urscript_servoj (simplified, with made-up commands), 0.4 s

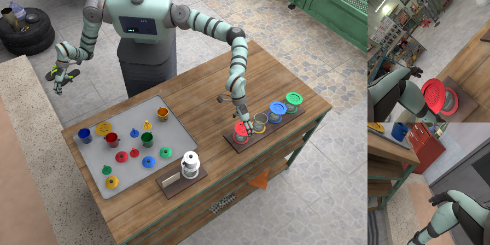R joints 14 22 21 137 65 -133 66, 425 -367 794, 0 0 -100, 94 -33 0, 81, tips 13 -10 103, 18 89 104, 3 90 105. L joints 72 85 -58 72 89 -73 71, 621 555 876, -3 -2 -100, -78 -63 3, 81, tips 7 10 102, 18 -110 90, 3 -109 95. Torso joints 146. Base. Camera 1384 381 1961, -57 -6 -82, -11 99 0
right: servoj([0.2524, 0.3826, 0.3741, 2.3899, 1.1296, -2.3143, 1.1585])
right: rq_move(0)
right: set_thumb([0.013, -0.010, 0.103])
right: set_index([0.018, 0.089, 0.104])
right: set_middle([0.003, 0.090, 0.105])
left: servoj([1.2596, 1.4812, -1.0174, 1.2533, 1.5513, -1.2735, 1.2414])
left: rq_move(0)
left: set_thumb([0.007, 0.010, 0.102])
left: set_index([0.018, -0.110, 0.090])
left: set_middle([0.003, -0.109, 0.095])
set_torso([0.146])
set_base([0.000, 0.000, 0.0000])

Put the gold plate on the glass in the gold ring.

left: servoj([1.2658, 1.4819, -1.0149, 1.2517, 1.5573, -1.2843, 1.2395])
left: set_thumb([0.012, 0.030, 0.090])
left: set_index([0.018, -0.109, 0.090])
left: set_middle([0.003, -0.112, 0.091])
set_base([0.000, 0.000, 0.0001])
